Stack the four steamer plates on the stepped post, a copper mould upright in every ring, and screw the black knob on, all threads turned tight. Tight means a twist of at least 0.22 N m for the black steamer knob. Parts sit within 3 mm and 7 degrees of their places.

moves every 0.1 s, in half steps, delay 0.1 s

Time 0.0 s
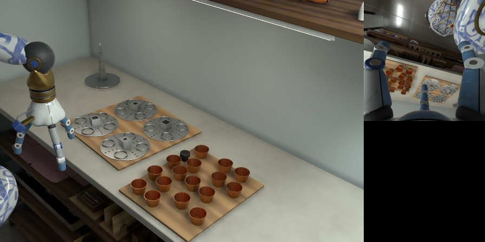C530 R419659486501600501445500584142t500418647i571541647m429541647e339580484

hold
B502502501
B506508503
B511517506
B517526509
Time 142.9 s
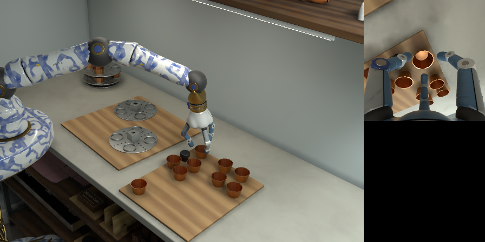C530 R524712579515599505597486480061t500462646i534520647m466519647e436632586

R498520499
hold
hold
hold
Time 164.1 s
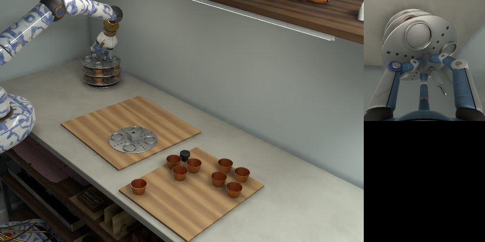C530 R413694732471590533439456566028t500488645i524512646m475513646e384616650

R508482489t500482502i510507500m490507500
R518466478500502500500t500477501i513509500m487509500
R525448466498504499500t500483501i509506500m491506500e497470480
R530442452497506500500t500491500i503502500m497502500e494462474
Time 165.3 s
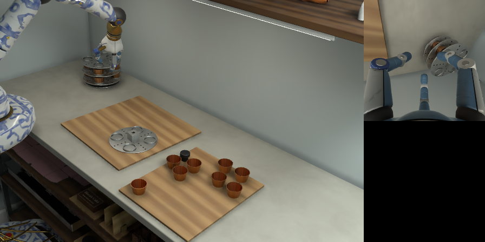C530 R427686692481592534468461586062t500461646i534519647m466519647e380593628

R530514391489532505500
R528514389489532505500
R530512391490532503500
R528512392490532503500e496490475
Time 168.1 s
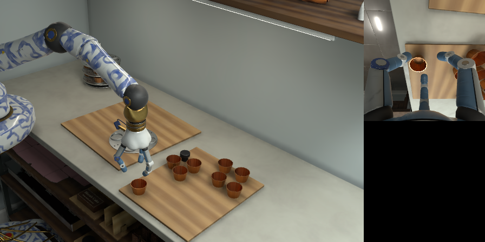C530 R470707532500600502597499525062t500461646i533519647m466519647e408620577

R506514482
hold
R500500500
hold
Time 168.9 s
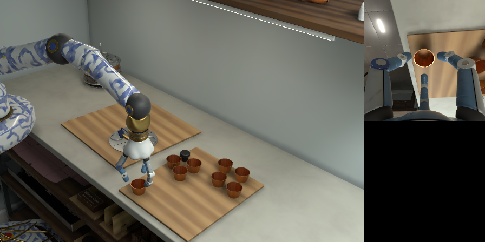C530 R472710526500600500598499519062t500461646i533519647m466519647e410625573

R498532499
R499520502
hold
hold
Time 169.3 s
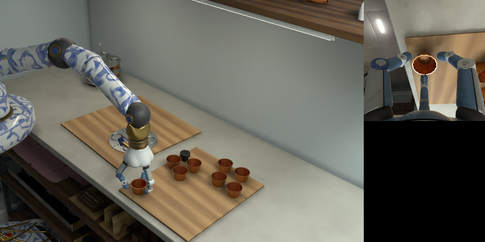C530 R472717526500600501598500519062t500461646i533519647m466519647e410628573

hold
Rt500505500i495497500m505498500
Rt500511500i490494500m510495500
Rt500512500i489494500m510494500
Rt500511500i490495500m510494500
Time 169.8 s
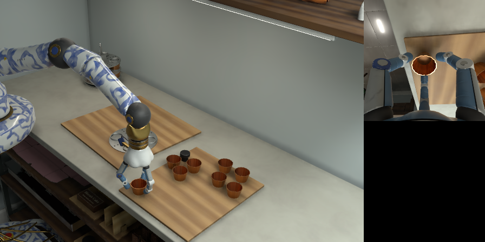C530 R472718527500600500598500519052t500466647i529517647m470517647e411628573

Rt500502499i497498498m503498498
Rt500505497i492495496m509495496
Rt500509495i487492493m514492493
Rt500510496m513492495
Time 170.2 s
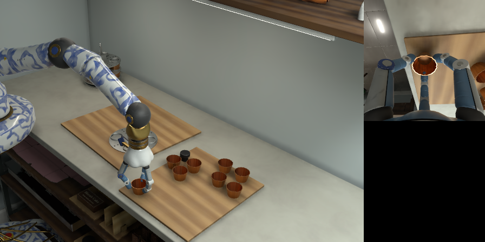C530 R472718527500600500598499519044t500470647i525514647m474515646e410628573

R499488502i488494495
R497468508e497480515
R488460531e491458536
R475466568e485436561
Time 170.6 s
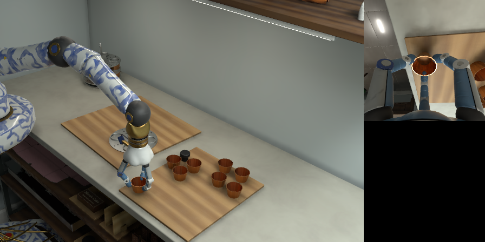C530 R472715527501600501598499519042t500471646i525514646m474515646e410626574

R465474593e479428576
R461476605
R459478604
R461478605
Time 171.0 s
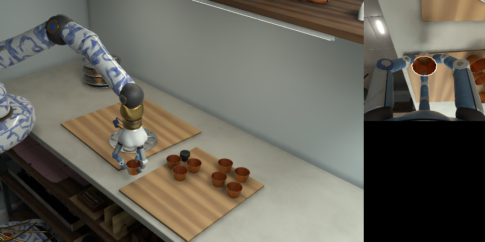C530 R466709544501600500598499519042t500471646i525514646m474515646e406612588

R461478605
R460478607
R461478605
R462478603
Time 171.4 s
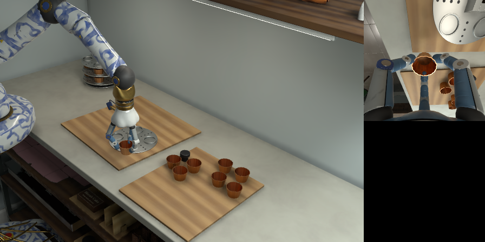C530 R457705566501600500598499519042t500471646i525514646m474515646e397600602

R462478603
R461478605e449470554
R461478605
R463478606
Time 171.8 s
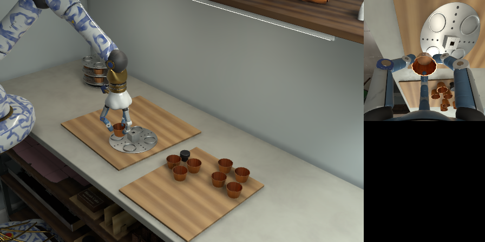C530 R449700587501600500598499519042t500471646i525514646m474515646e387592613

R462478603
R462480603
R461480605
R461480602
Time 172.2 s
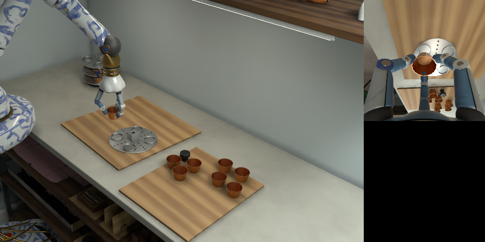C530 R441696610501600501598499519042t500471646i525514646m474515646e375587621

R462478603
R462478603
R462478603e458494531
R462480603
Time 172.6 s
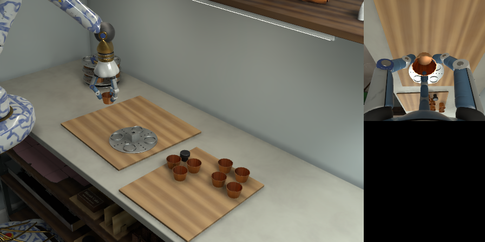C530 R433691631500600500598499519042t500471646i525514646m474515646e365584627

R461480605
R462480603
R462480603i489494496m512492495
R461482605
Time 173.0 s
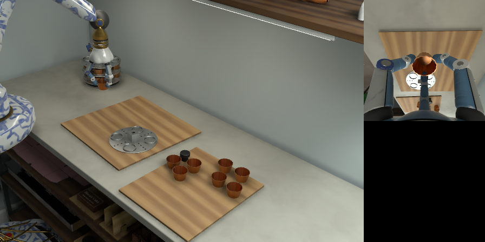C530 R425687653500600501598500519042t500471646i525514646m474515646e358584633

R461484605
R461486605
R461492605
R461496605
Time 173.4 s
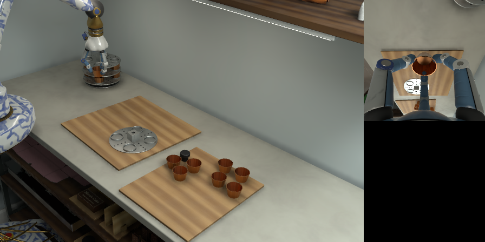C530 R417684675500600500598500519042t500471646i525514646m474515646e353586640

R461498605
R460500607e484538550
R461500608
R462500608
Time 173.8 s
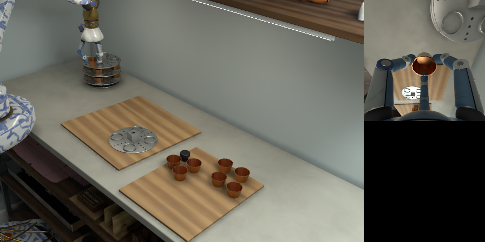C530 R409683697499600500598500519042t500471646i525514646m474515646e350593649

R461500605
R461500605
R462502603
R465506600
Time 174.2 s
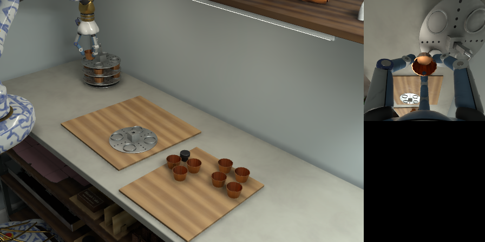C530 R401683719499600500598500519042t500471646i525514646m474515646e349603659

R472516576
R486528544
R497526515
R500514503
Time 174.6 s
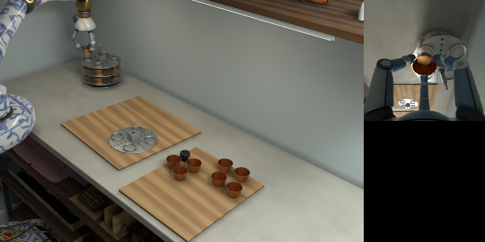C530 R395686735500600500598500519042t500471646i525514646m474515646e352616667

hold
hold
hold
R501508498
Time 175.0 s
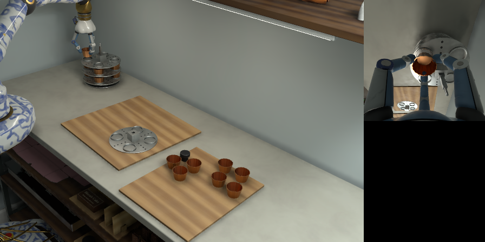C530 R395688736499600501598500519042t500471646i525514646m474515646e352617667

R500518500
R497522500
R497518500
R500510500
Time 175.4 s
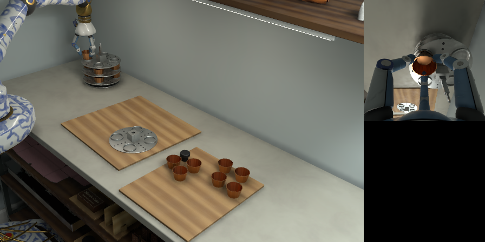C530 R394692736499600501598500519042t500471646i525514646m474515646e352617668

hold
Rm511491495
hold
Rt500507498i492496498m509493497
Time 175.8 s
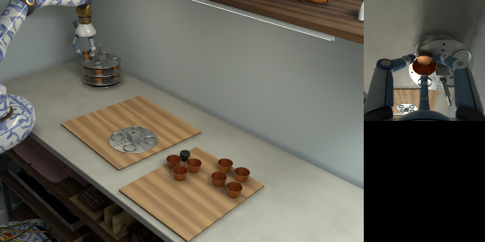C530 R395692736499600501598500519042t500471646i525514646m474514646e351618668

Rt500503499i497498499m503498499
Rt500499500i501500500m500501500
Rt500499500m499501500
Rt500498500i502501500m499501500
Rt500498500i502501500m498501500
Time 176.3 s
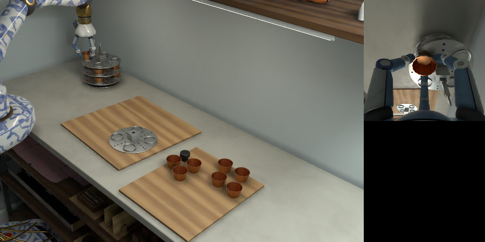C530 R395692736499600501598500519046t500469646i526514646m473516646e351618668

Rt500494500i506503500m495503500
Rt500494500i506504500m495503500
hold
hold
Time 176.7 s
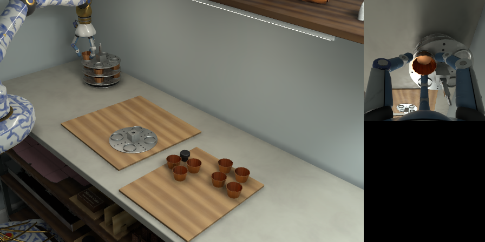C530 R395692736499600501598500519054t500465646i530516646m469518646e351618668

R500496497
R501478496
R502460487500498500500
R508456451498492499500
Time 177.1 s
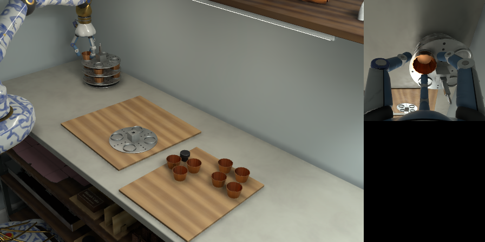C530 R395691736499600501598500519060t500462646i533519646m467519646e351617667

R514466416498486499500
R525476394500484497500e474418447
R534486391498484496500
R545496394497482498500
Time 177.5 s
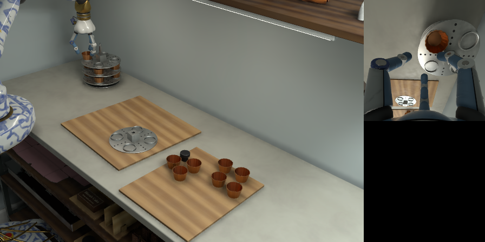C530 R398684721501600501596499527060t500462646i533519646m467519646e347603659

R554504398497482498500
R561512401497482498500
R563514402497484498500
R563514402497484498500
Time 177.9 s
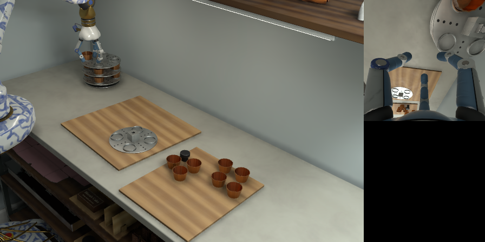C530 R408685700503600500592497539060t500462646i533519646m467519646e350593649

R562514404498484496500
R562514407498484496500
R564516405498484499500e530492475
R561516406498484499500
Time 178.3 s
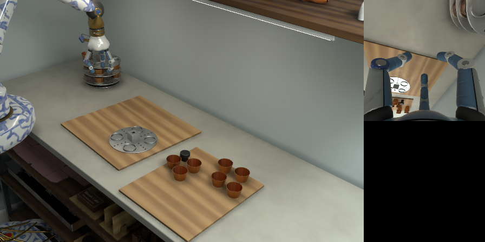C530 R421688680505600500587496550060t500462646i533519646m467519646e356589642

R561516406498484496500
R561514406498484496500
R561514406500484497500
R562514407500484497500
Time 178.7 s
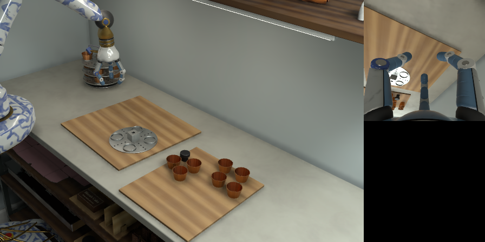C530 R434691660507600500580495560060t500462646i533519646m467519646e364588636

R562514407498484496500
R562516407498484496500
R561516406500484497500
R562514404500484497500
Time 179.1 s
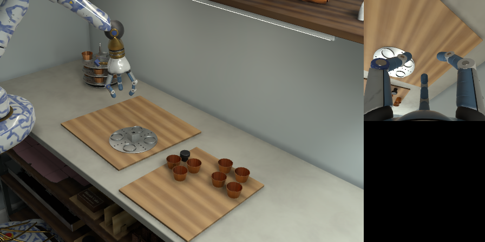C530 R447695640509600500572494569060t500462646i533519646m467519646e374590629

R562516404498484496500e551520468
R562516407498484496500e551524467
R561516409500484497500e551526460
R562514404500484497500
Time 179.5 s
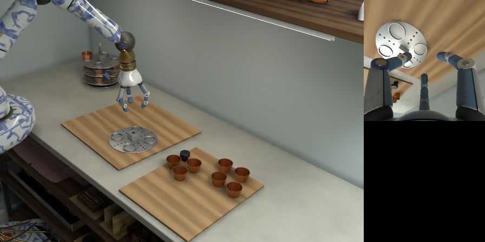C530 R461698620510599501563493577060t500462646i533519646m467519646e385594622

R563516402498482496500
R562516407499484494500
R562516407499484494500
R564514405501484496500
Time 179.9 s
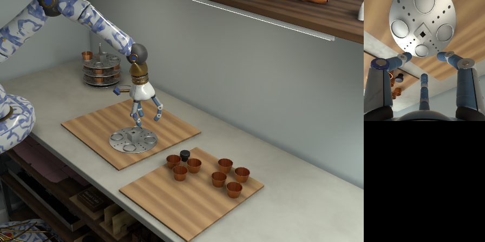C530 R474701601512599501553493584060t500462646i533519646m467519646e396600611

R562516404500484497500
R560516407498484496500
R562516407499484494500
R561516409499484494500
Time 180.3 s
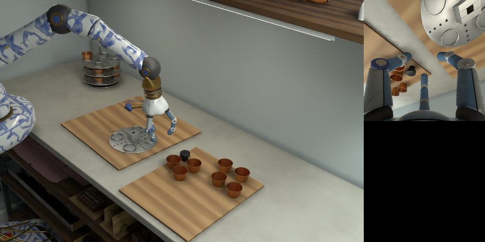C530 R486704581513599502543492590060t500462646i533519646m467519646e405611598

R557516415499486494500
R542518439500490497500
R525520466500494497500
R512514487
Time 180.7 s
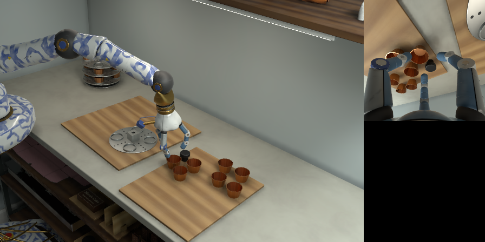C530 R498708563515599503533492594060t500462646i533519646m467519646e412627584

hold
hold
hold
hold
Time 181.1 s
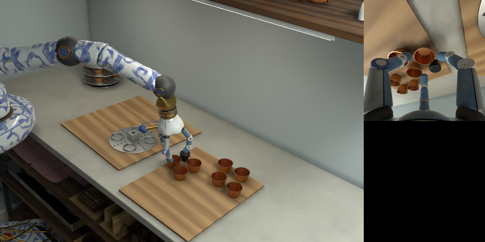C530 R499710562516599503532492594060t500462646i533519646m467519646e413630583

R500516500
R500532500
R498540499
R498534499
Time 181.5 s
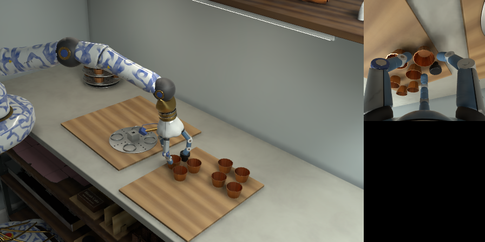C530 R499713562516599503532492594060t500462646i533519646m467519646e414632583

R500518500
R500506500
hold
hold
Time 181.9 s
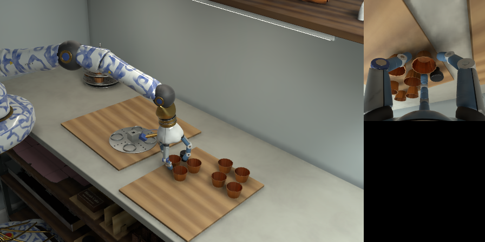C530 R499718562516599503532492594060t500462646i533519646m467519646e414634582

Rt500502500i498499500m502499500
Rt500508500i493496500m507496500
Rt500511500i490494500m510494500
Rt500511500i490494500m510494500
Rt500501500i499500500m502499500
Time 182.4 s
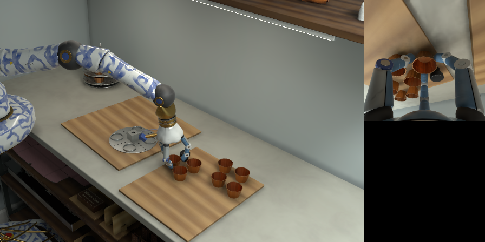C530 R499717562516599503532492594045t500470647i527515647m473516647e414634582

Rt500503498i495497497m506496497
Rt500508496i489494495m512493494
Rt500510496i487493495m513492494
R500496500
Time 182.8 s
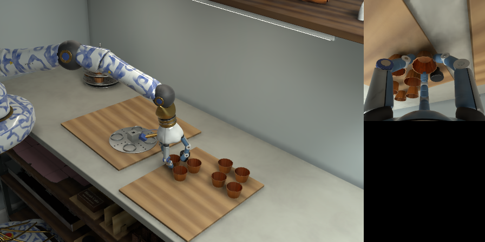C530 R499717562516599503532492594043t500470646i526514646m474515646e414634582

R499476502m511493496
R497454508
R484446535i489494496e487444535
R470454569
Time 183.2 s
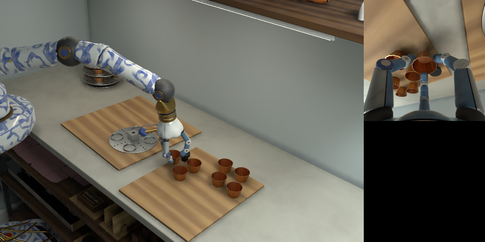C530 R499712563516599503532492594043t500470646i525514646m474515646e413631583

R459466594
R456476602
R456482602
R457484604
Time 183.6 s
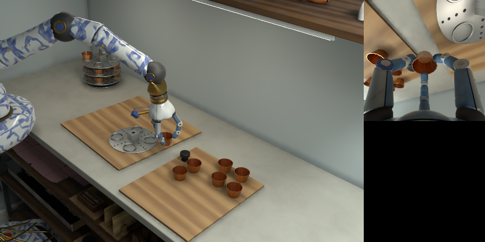C530 R491705582517599503532491594043t500470646i525514646m474515646e408615596

R455484606
R457484604
R455484603
R455484603
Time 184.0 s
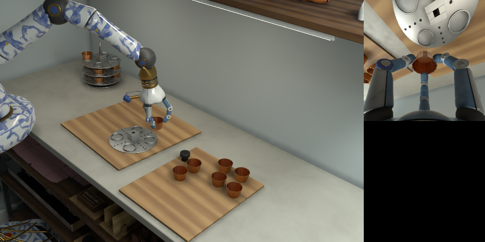C530 R482703601517599503532491594043t500470646i525514646m474515646e400605608

R457484604e462478556
R457484604e462482556
R457484604
R455484603m510492496
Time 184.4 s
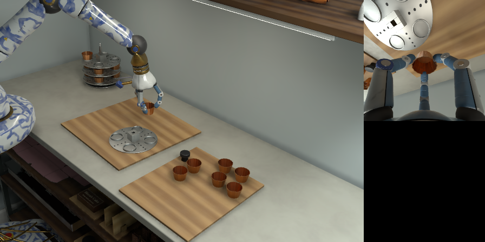C530 R473699623516599503532491594043t500470646i525514646m474515646e391599619

R456486602
R457484604
R458484603
R458484603
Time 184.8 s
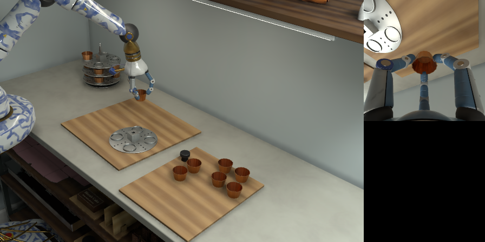C530 R463696648516599503532492594043t500470646i525514646m474514646e384596629

R457486604
R457486604
R455484603500498500500
R455484603e470514545
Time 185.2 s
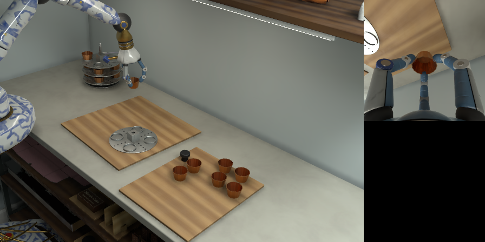C530 R454693669516599503532492594043t500470646i525514646m474514646e377597637

R457484604e472518546
R455486606e476522544
R458486603e479526539
R457486604e482530542
